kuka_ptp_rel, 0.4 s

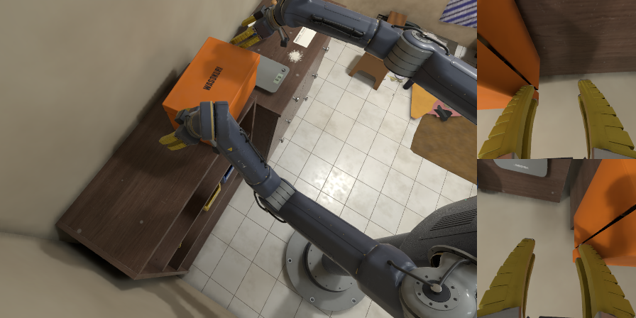R joints 85 1 -74 38 87 -58 21, 925 44 1101, 61 38 -70, -52 86 2, 75. L joints 49 3 15 100 33 -136 54, 724 428 1101, 58 30 -76, -48 87 -2, 75. Camera 300 492 1812, 31 -22 -93, -57 -82 1

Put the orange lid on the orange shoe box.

R: PTP_REL {A1 -0.88, A2 -0.17, A3 0.33, A4 -0.48, A5 -0.42, A6 1.60, A7 -1.76}
R: GRIP(76.4)
L: PTP_REL {A1 -1.40, A2 0.38, A3 -0.71, A4 0.57, A5 -0.80, A6 1.70, A7 0.19}
L: GRIP(77.2)
